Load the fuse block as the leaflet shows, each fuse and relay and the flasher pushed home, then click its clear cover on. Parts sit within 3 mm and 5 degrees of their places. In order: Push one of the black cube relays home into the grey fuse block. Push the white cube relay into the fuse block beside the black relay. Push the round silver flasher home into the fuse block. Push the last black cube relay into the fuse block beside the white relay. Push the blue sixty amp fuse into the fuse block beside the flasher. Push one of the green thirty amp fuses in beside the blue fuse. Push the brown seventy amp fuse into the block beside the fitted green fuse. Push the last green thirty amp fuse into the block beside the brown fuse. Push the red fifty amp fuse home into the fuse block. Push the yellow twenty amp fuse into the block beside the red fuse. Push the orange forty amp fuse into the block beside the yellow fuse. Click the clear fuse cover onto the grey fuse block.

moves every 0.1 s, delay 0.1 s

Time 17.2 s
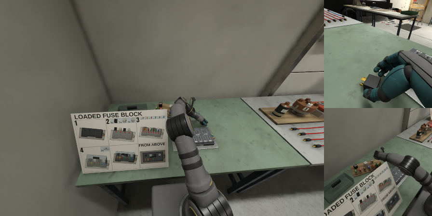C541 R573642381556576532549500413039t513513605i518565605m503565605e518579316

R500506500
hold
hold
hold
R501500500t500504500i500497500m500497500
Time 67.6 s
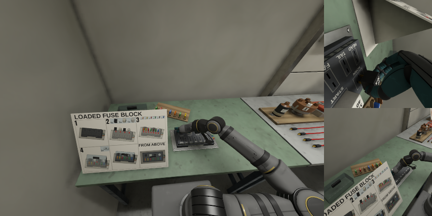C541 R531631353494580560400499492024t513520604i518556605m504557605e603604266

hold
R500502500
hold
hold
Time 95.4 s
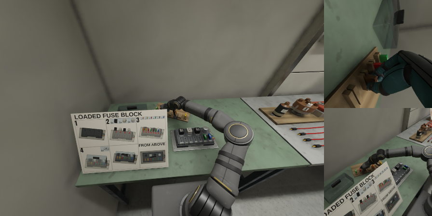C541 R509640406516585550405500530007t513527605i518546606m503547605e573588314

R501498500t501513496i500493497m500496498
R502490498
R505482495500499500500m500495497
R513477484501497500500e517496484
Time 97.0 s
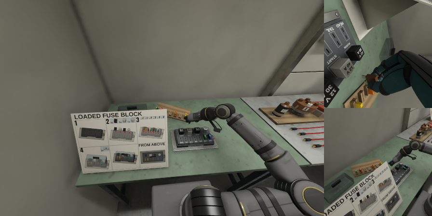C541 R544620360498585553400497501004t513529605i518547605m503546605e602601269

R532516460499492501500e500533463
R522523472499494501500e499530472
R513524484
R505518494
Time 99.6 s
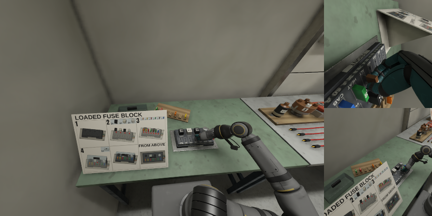C541 R557634343497584554401505487012t513526605i518551605m503550605e602615252

hold
hold
hold
R502499501499500502500
R503499501498500505500
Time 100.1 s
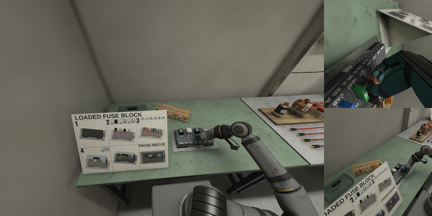C541 R557634343497584554401505487018t513523605i518554605m503554605e602615252

R503499502
hold
R501500501
Rt500499500
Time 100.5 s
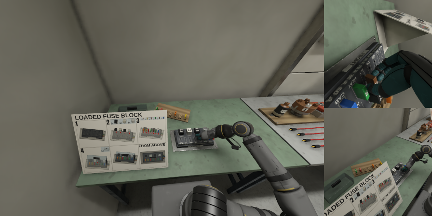C541 R558634344493585553401500487017t513525605i518554605m503554605e603617253

hold
Rt500503500i500498500m500497500
Rt500504500i500495500m500495500
Rt500504500
Rt500505500i500495500m500495500
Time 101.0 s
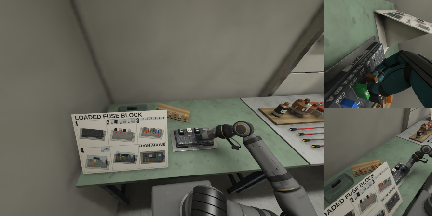C541 R558634344494585553401500487011t513528604i518551605m503551605e602617253

Rt500504500i500495500m500495500
Rt500499500i499500500m500495500
Rt500502499i500498499m500499499
Rt502516494i499490496m501496498
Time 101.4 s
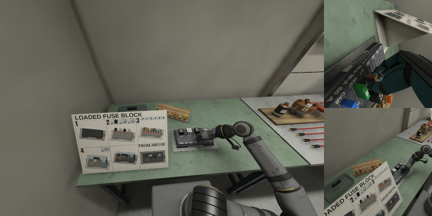C541 R558634344494585553401500487007t513528605i518549606m503547606e602617253

Rt503530486i499482492m501493496
Rt505536480i498477488m501489494
Rt505534481
Ri500477488m501488493
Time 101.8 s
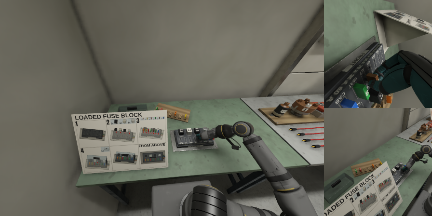C541 R558634344493585553401500487003t513532604i517548605m504547605e602617253

Rt504532481
hold
hold
R499502500
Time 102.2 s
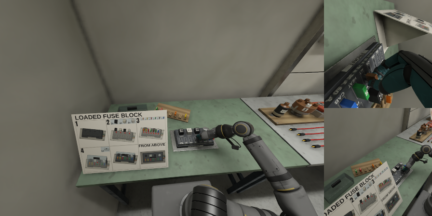C541 R558634344493585553401500487003t514532604i518548605m507547605e603617253

R498503500
R498505500
R499506500
R499508501m497487493
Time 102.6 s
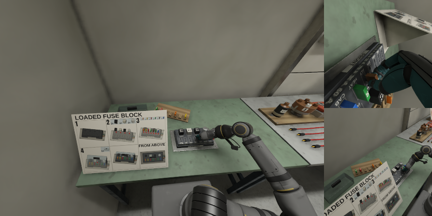C541 R557635344494585553401500488002t513532604i518547605m507547605e602617252

R500509501
R500510501
R500510501
R500509501
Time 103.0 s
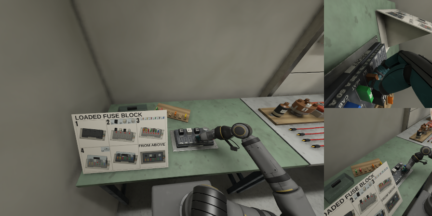C541 R557636344493585553401500488002t513532604i518547605m507547605e602618252

Rt506533481m497486492
R500501500499500500500
R500496500
R499495501m499487493
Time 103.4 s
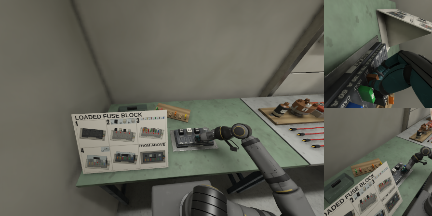C541 R557637344493585553401500488003t512532604i518547605m504547605e602618252

hold
Rm502489494
R500497500m504491495
hold
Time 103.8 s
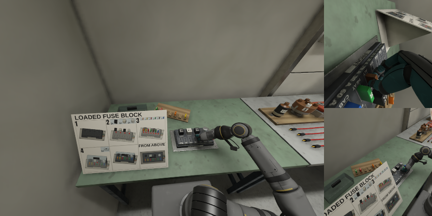C541 R557636344493585552401500488003t514532604i518547605m503547605e602617252

Rt503526487i499483492m500491496
R499498499t501509497i499494498m500496499
R499499499t500499500i501500500m499500500
Rt500499500i503501500m500501500
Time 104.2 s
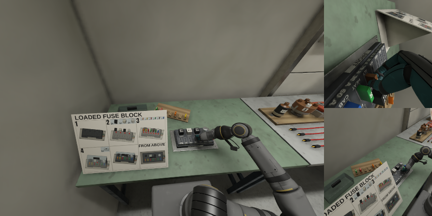C541 R557636344493585552401500488004t514531604i516548605m503548606e602617252

Rt500499499i501502499m499502499
Rt500499499i501502499m500502499
Rt500496500i500505500m500505500
Rt499495500m500504500
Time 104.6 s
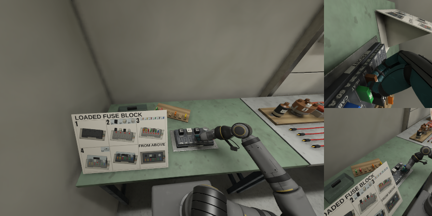C541 R557636343493585553401500488009t514529604i518550604m503550605e602617252

R499499501i500502500
R498491502t499496500
R496482506500501500500m501500500
R486479515500503500500t500499501i500500501
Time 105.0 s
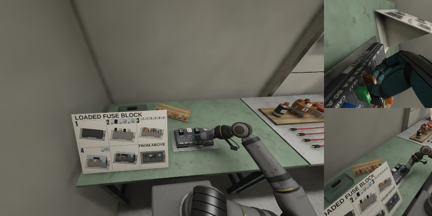C541 R557634344494585552401500488017t513524604i518553605m503553605e602617252

R475482527500505500500t500501501
R464486537501507500500
R458490544501508500500e499473546
R454492547501508500500
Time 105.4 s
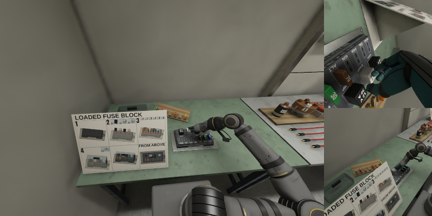C541 R548628353497585553400500494016t513524605i518553606m504553605e603609261

R453495548501508501500
R453496548501509501500
R453498548501509500500
R453498548501509500500
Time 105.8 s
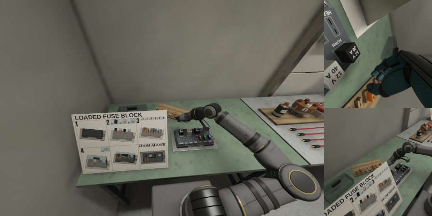C541 R531626370503585553400500505016t513525605i518553606m504553605e600598280

R453500548502509500500
R453501548502509500500e462480548
R453502548502509500500
R453503548501509500500
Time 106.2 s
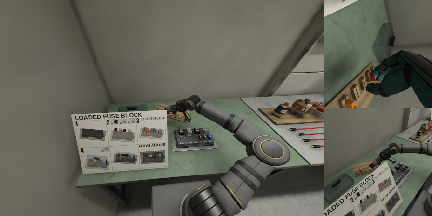C541 R515626387509585553401501515016t513525605i518553606m504553605e588588298

R454504547501509500500
R457506545501509500500
R461509541502508500500
R468512533502506500500
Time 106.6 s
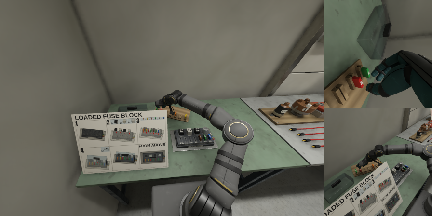C541 R499628404514585551403501526016t513525605i518553606m504553605e571585314

R476514525501505500500
R487511515501503500500
hold
hold
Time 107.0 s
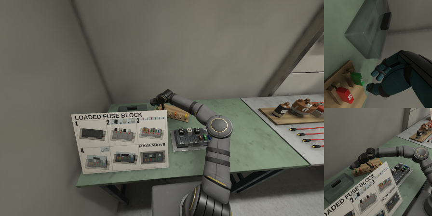C541 R491632412517584551405500531016t513525605i518553606m504553605e559587321

hold
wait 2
R501508499t500498500i500503500m500503501e503505501
R502516498
R502522499m500502500
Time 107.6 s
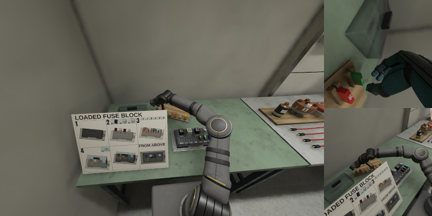C541 R491633412517584552405500531017t513524605i518554606m504554605e559588322

R502521500
R501514500
hold
hold
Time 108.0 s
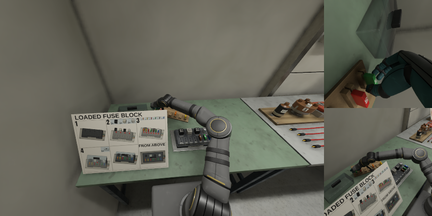C541 R491640412517584552405500531021t513523605i518556606m504556605e559590322

R500500500
hold
Rt500505499i500496499m500498500
R501500500t500507499i500494499m500495500
Rt500506500i500494500
Rt500504500i500496500m500495500
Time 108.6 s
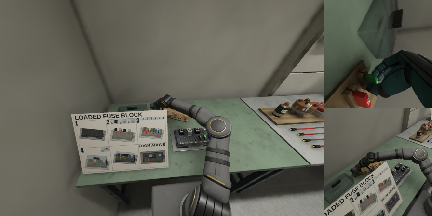C541 R491640412517584552405500531015t513526604i518553605m504554605e559590322

Rt500503500i500496500m500495500
Rt500504500i500495500m500495500
Rt500499500i500497500m500495500
Rt500504499m500500499
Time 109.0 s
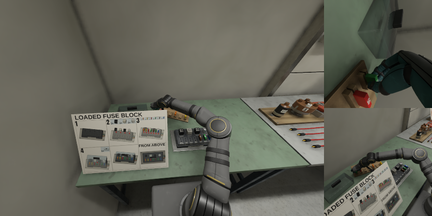C541 R491640412517584552405500531007t513529605i518549606m504548606e559590322

Rt501509497i499497498m500499499
Rt501513495i499495497m500499498
R500498500t501511496m500497498
R501489499i500493497m500496498
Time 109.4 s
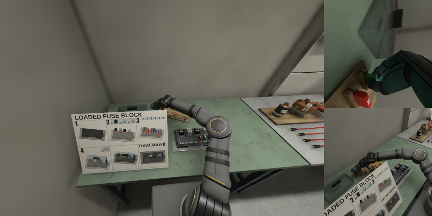C541 R491641412517584552405500531005t513531604i517548605m504548605e559590322

R503479496
R512473487500498500500i500492498
R522472475500495501500
R532474464500493501500e543489471
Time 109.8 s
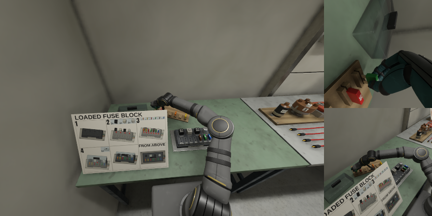C541 R493635410517584552405500531005t513531604i518548605m504548605e561587320

R539477456500492501500e549492463
R542482452500492501500e550498459
R543485450499492501500e549504455
R544488450499491501500e547511452
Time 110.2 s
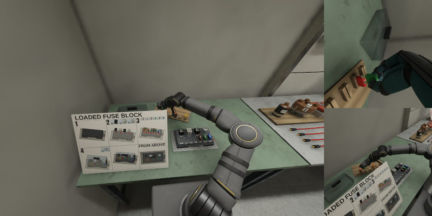C541 R505627396511583554402499522005t513531604i518548605m504548605e577584308

R545489449499491501500e543518451
R544492449500491501500e539524449
R544493449500491501500e534529449
R544496449499491500500e529532448
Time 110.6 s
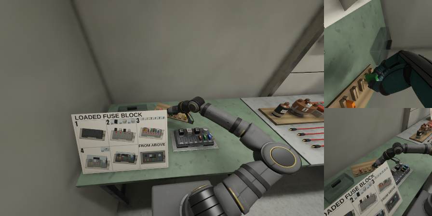C541 R520623378504583555401497512005t513531604i518548605m504548605e593589291

R545498449499491500500
R544501449499491501500
R544504450499491501500
R540509454499491501500
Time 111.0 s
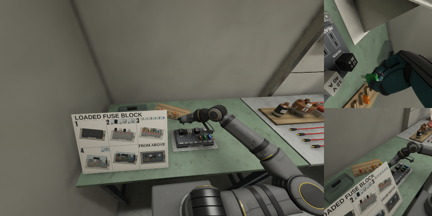C541 R536622360498583555400497501005t513531604i518548605m504548605e602601271

R535514460499492500500
R525520472
R515522483499497500500
R507516492
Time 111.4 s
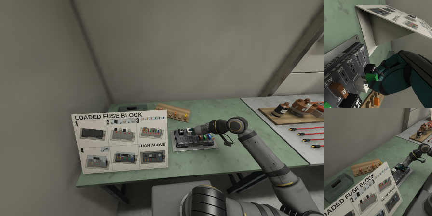C541 R548626345492583555400496492005t513531604i518548605m504548605e603613255

hold
hold
hold
R500504502498499501500
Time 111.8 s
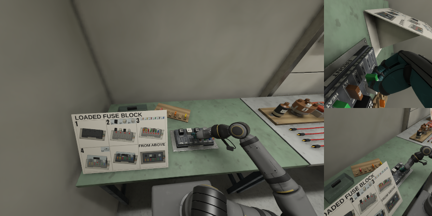C541 R550630343491583554401496491005t513531604i518548605m504548605e602616252

R501508502497498502500
R501509502
R501507502
R500505501
